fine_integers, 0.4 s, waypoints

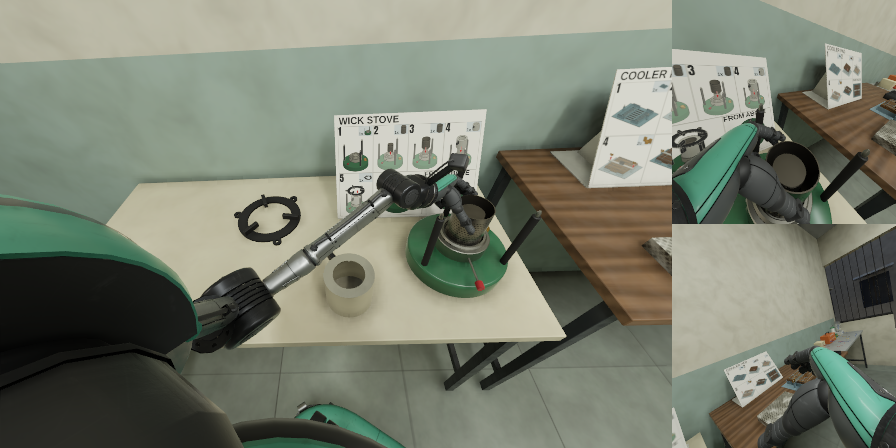R 301 -483 469, 76 49 -43, 65 -63 43, 96, tips 15 -12 123, 21 106 124, 4 106 125, -13 107 122, -28 104 102. L 611 8 176, 17 -73 -66, -98 -20 -3, 96, tips 15 11 124, 24 -102 125, 6 -104 125, -10 -41 63, -22 -40 56. Base. Head 30 43. Camera 108 41 597, 57 37 -73, 50 -87 -4
30109,-48286,46882,-22574,-13381,-16594,9600,1496,-1202,12307,2111,10564,12424,395,10633,12532,-1254,10668,12163,-2814,10436,10223,61129,841,17642,19125,-15795,8907,9600,1533,1068,12352,2393,-10243,12536,634,-10403,12533,-994,-4067,6301,-2200,-3965,5641,0,0,0,5253,7509

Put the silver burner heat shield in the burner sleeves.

30102,-48268,46893,-22574,-13382,-16595,9600,1492,-1200,12307,2112,10562,12425,393,10631,12533,-1256,10666,12164,-2815,10434,10224,60715,1666,22978,19065,-15927,8950,9532,1533,573,12451,2399,-10036,12577,634,-10106,12533,-989,-3972,6615,-2086,-3940,5959,2,2,0,5251,7509
